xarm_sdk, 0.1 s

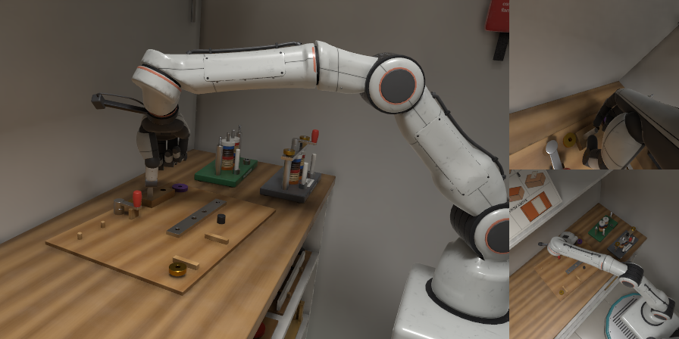R 752 183 917, 0 0 -100, 57 -82 0, 10, tips 24 45 155, 25 89 157, 9 62 105, -14 57 94, -31 56 84. Base. Camera 168 930 1276, 39 -87 -31, -90 -43 9
arm.set_servo_cartesian([751.9, 183.1, 917.2, 180.0, 0.3, 34.8])
arm.set_gripper_position(60)
arm.move_thumb(24.3, 44.5, 154.8)
arm.move_index(25.0, 88.8, 156.5)
arm.move_middle(8.7, 61.9, 105.1)
arm.move_ring(-13.8, 57.1, 93.7)
arm.move_little(-30.5, 55.6, 84.5)
base.move(0.0, 0.0, 0.0)

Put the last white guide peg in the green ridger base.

arm.set_servo_cartesian([751.8, 183.1, 917.4, 180.0, 0.3, 34.7])
arm.set_gripper_position(31)
arm.move_thumb(24.3, 48.5, 154.8)
arm.move_index(25.0, 84.8, 156.5)
arm.move_middle(8.3, 61.5, 104.8)
arm.move_ring(-13.8, 57.2, 93.4)
arm.move_little(-30.5, 56.2, 84.0)
base.move(0.0, 0.1, 0.0)
